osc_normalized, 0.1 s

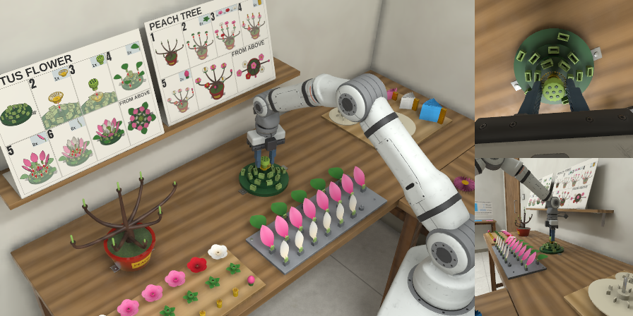R 681 -223 69, 0 0 -100, -59 -81 0, 37. Camera 59 990 1188, 40 -67 -63, -86 -52 1

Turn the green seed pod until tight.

[0.000, 0.000, 0.000, 0.000, 0.000, 0.000, 0.45]
